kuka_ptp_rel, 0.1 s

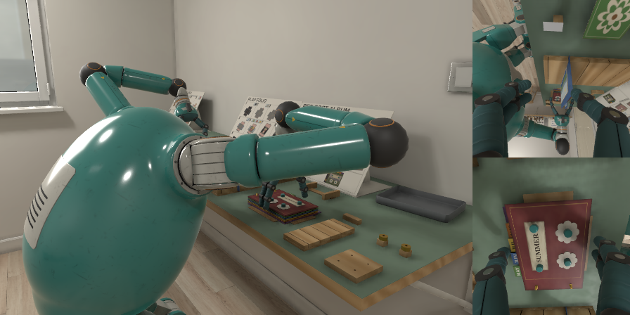R joints 116 73 -63 135 -76 92 92, 371 -147 41, 1 1 -100, -100 4 -1, 126, tips 0 -75 146, 12 74 147, -12 73 147. L joints 83 140 -49 130 -15 70 6, 307 269 148, -3 -64 -77, 100 -4 0, 62, tips 0 40 146, 12 -39 147, -12 -39 147. Torso joints 320. Base. Camera -255 -822 378, 55 80 -24, 83 -56 0

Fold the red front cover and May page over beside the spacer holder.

R: PTP_REL {A1 -0.49, A2 -0.08, A3 -0.29, A4 0.17, A5 -0.69, A6 -0.30, A7 0.06}
L: GRIP(62.2)
